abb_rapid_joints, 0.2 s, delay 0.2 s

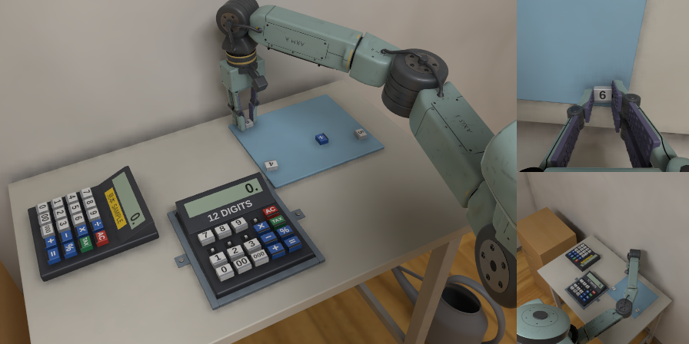R joints 15 98 -84 58 -87 99 -145, 862 159 852, 0 0 -100, -15 99 0, 24. Torso joints 568. Base. Camera -9 459 1510, 70 -26 -67, -38 -92 -4
MoveAbsJ [15.1,97.7,-84.1,57.7,-86.7,99.1,-145.4], vmax, fine, tool0;
g_MoveTo 24.4;
Set_torso [568.2];
Set_base [0.0,0.0,0.0];

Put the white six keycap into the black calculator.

MoveAbsJ [15.6,100.0,-82.6,59.3,-84.7,101.3,-137.0], vmax, fine, tool0;
g_MoveTo 18.7;
Set_base [0.0,0.1,0.0];
